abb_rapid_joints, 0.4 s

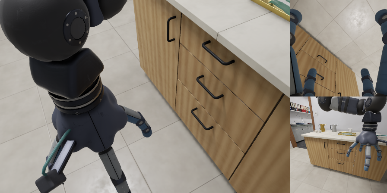R joints 89 16 75 56 -89 122, -56 -366 852, -1 -2 -100, -5 100 -2, 150, tips 0 -84 147, 84 0 147, 0 84 147, -84 0 147. Torso joints 524. Base. Camera -53 -560 1204, 25 59 -77, 89 -46 -6
MoveAbsJ [88.8,15.8,74.7,56.2,-89.2,122.1], vmax, fine, tool0;
g_MoveTo 150.1;
Set_thumb [0.0,-83.8,146.8];
Set_index [83.5,0.0,147.0];
Set_middle [-0.1,83.5,147.0];
Set_ring [-83.5,0.0,147.0];
Set_torso [523.8];
Set_base [0.0,0.0,0.0];

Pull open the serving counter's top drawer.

MoveAbsJ [83.2,5.4,88.6,48.1,-84.3,114.7], vmax, fine, tool0;
g_MoveTo 121.5;
Set_thumb [0.0,-69.4,146.9];
Set_index [66.5,0.0,147.1];
Set_middle [-0.1,66.5,147.1];
Set_ring [-66.5,0.0,147.1];
Set_base [0.0,-0.1,0.0];
